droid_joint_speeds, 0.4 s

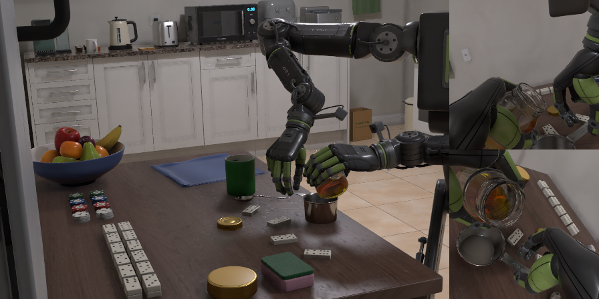R joints 7 95 -37 132 32 -50 79, 360 -377 63, -1 0 -100, 98 -20 -1, 24, tips 15 27 124, 24 66 125, 7 67 125, -10 41 63, -22 39 57. L joints 53 -3 -91 86 155 39 -75, 418 -298 107, 25 -70 -67, -69 36 -63, 34, tips 16 -13 123, 25 -66 124, 10 -59 127, -12 -67 121, -27 -74 109. Torso joints 367. Camera 1690 157 507, -86 -46 -24, -46 89 -4

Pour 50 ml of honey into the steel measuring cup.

[-0.02, -0.04, -0.02, -0.03, -0.06, 0.01, 0.01, 0.71, 0.000, 0.000, 0.000, 0.000, 0.000, 0.000, 0.000, 0.000, 0.000, 0.001, -0.001, 0.009, -0.001, 0.001, 0.004, 0.00, 0.00, 0.00, 0.00, 0.00, 0.00, 0.00, 0.80, 0.000, 0.000, 0.000, 0.000, 0.000, 0.000, 0.000, 0.000, 0.000, 0.000, 0.000, 0.000, 0.000, 0.000, 0.000, 0.000]
